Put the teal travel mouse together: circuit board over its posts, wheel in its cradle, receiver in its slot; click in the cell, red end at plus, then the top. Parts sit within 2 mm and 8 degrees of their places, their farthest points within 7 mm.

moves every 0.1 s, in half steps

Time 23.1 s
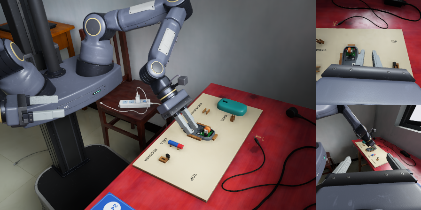C534 R429604410589521541545481413110e356523418 L520647428553572455435500424022e515571520

L417500443501516502500
L422500445501516502500
L432502453501514502500e485516448
L449508467500510500500e488518460
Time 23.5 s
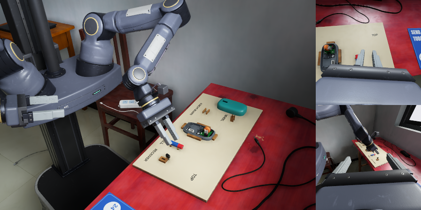C534 R429604410589521541545481413110e356523418 L504648416547573451427500431022e512573508

L473516485e496520478
L490516495500502500500
hold
L498502501
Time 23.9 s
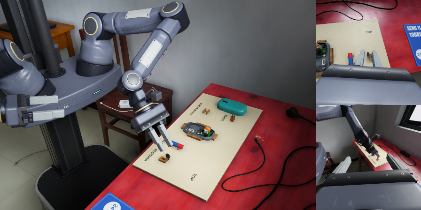C534 R429604410589521541545481413110e356523418 L500651414546573450426500433022e511576504

hold
hold
hold
L504512499
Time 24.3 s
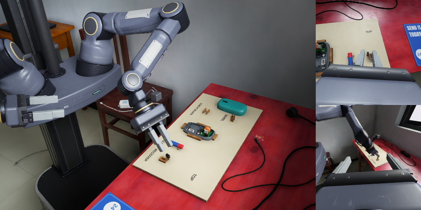C534 R429604410589521541545481413110e356523418 L500651414546573450426500433022e511576504

L509524495
L509530495500502500500
L507526496
L504518499
